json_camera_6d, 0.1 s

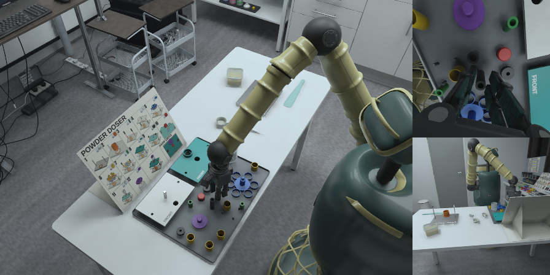R 48 205 1327, 1 67 75, -46 -66 59, 27. Base. Camera 1185, -1 -67 -75
{"arm": {"position": [0.048, 0.205, 1.327], "rotation": [-0.886, 0.351, -0.304, -0.464, -0.659, 0.592], "gripper": 0.027}, "base": [0.000, 0.000, 0.000]}

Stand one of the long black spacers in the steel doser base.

{"arm": {"position": [0.048, 0.205, 1.327], "rotation": [-0.886, 0.348, -0.307, -0.464, -0.654, 0.597], "gripper": 0.009}, "base": [0.000, 0.000, 0.000]}
